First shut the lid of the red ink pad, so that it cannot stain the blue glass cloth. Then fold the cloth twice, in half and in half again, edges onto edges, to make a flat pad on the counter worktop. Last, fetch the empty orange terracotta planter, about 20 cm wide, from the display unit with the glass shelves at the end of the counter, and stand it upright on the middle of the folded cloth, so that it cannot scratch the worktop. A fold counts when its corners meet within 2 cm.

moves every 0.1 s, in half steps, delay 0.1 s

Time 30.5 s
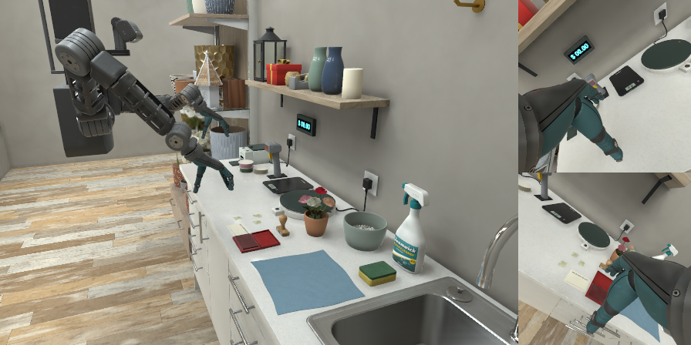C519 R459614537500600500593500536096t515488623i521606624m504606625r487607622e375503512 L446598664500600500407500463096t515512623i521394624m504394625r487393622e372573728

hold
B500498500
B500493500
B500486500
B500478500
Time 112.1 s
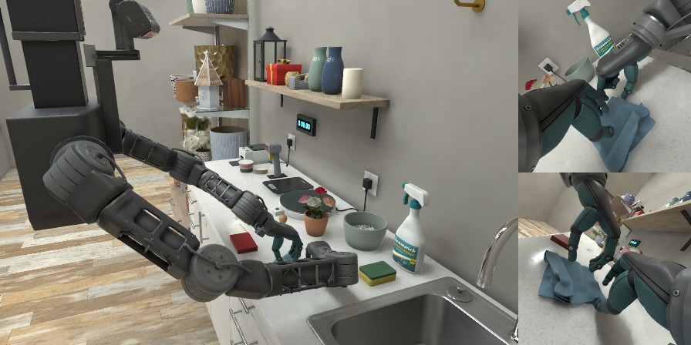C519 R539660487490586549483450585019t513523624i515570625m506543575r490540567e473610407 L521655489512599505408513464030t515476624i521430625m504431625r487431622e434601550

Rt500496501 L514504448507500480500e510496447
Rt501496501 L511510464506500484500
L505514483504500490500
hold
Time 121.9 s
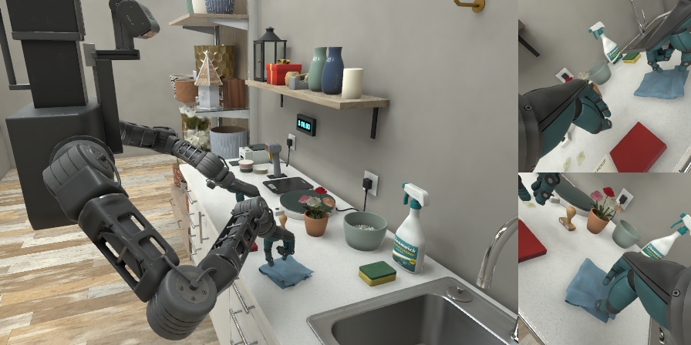C519 R513652482500600500579500561020t515522625i515572625m506543575r490540567e465606380 L492638532517599500401517497005t515463625i521443626m504443626r487443622e401588602

R506516505500498500500
R510530509499494501500
R506538508 L500500500
R503534503
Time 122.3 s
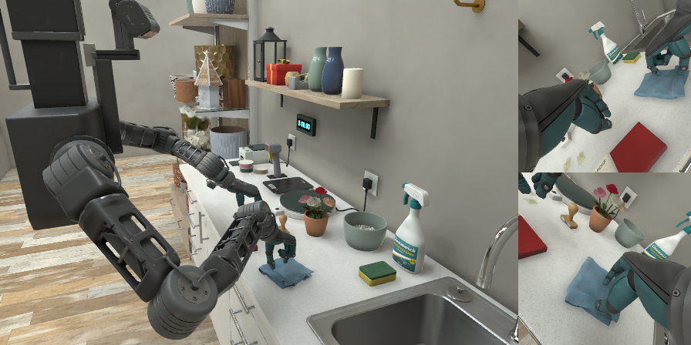C519 R514656483499600500578501563020t515522625i515572625m506543575r490540567e465607382 L492638532517599500401517497005t515463625i521443626m504443626r487443622e401588602

R500532500
R500526500
R500520500
R500516500
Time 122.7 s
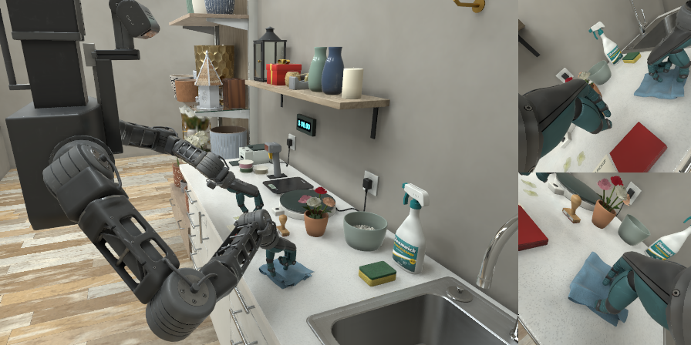C519 R514662483499600500578501563020t515522625i515572625m506543575r490540567e464609383 L492638532517599500401517497005t515463625i521443626m504443626r487443622e401588602

R500512500
hold
R499506499 L500500500
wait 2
Rt501506500i500496500
R499508499
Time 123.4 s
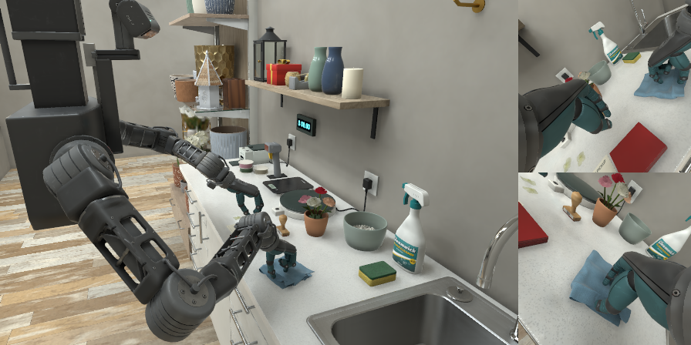C519 R514663483499600500578501563020t515522625i515571625m506543575r490540567e463610383 L492638532517599500401517497005t515463625i521443626m504443626r487443622e401588602

Ri500496500
Rt500506500i500496500
Ri500496500
Rt500506500i500495500
